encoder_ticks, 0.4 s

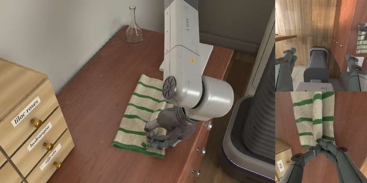R joints -51 143 42 75 -90 76 113, 683 -402 31, 9 -49 -87, -15 85 -50, 0, tips 0 -8 146, 12 4 147, -12 3 146. L joints 154 6 -109 78 141 -92 154, 565 -35 358, 0 0 -100, 0 -100 0, 126, tips 0 75 145, 12 -74 147, -12 -74 147. Torso joints 153. Camera 1054 -234 634, -61 -35 -71, -45 89 -4
1471,3679,2526,2897,1022,2912,3335,0,0,-8,146,12,4,147,-12,3,146,3805,2115,811,2932,3647,1002,3802,126,0,75,145,12,-74,147,-12,-74,147,153

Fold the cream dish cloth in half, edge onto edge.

1475,3676,2525,2894,1023,2913,3328,30,0,-25,145,12,24,147,-12,23,147,3805,2115,811,2932,3647,1002,3802,126,0,75,145,12,-74,147,-12,-74,147,153
